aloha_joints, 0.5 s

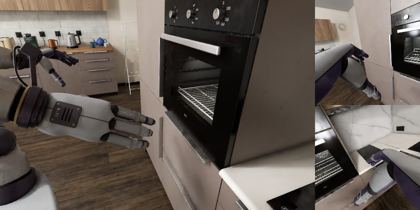R joints -42 -32 121 112 -70 -56, 308 -254 1193, 71 34 -62, 46 -89 3, 106, tips 16 -12 136, 28 115 137, 5 116 138, -18 116 134. L joints -60 -24 125 99 -83 -69, 313 222 1190, 67 -9 -73, -60 -64 -47, 106, tips 17 12 136, 28 -115 137, 6 -116 138, -18 -116 134. Camera 167 -565 1396, 54 71 -45, 80 -60 0
[-1.051, -0.418, 2.183, 1.724, -1.442, -1.198, 1.00, 0.017, 0.012, 0.136, 0.028, -0.115, 0.137, 0.006, -0.116, 0.138, -0.018, -0.116, 0.134, -0.740, -0.551, 2.118, 1.961, -1.216, -0.972, 1.00, 0.016, -0.012, 0.136, 0.028, 0.115, 0.137, 0.005, 0.116, 0.138, -0.018, 0.116, 0.134]

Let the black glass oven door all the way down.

[-1.003, -0.462, 2.161, 1.728, -1.405, -1.270, 1.00, 0.017, 0.012, 0.136, 0.028, -0.115, 0.137, 0.006, -0.116, 0.138, -0.018, -0.116, 0.134, -0.754, -0.416, 2.040, 1.892, -1.216, -1.017, 0.81, 0.016, 0.001, 0.137, 0.027, 0.100, 0.138, 0.005, 0.103, 0.138, -0.016, 0.102, 0.134]
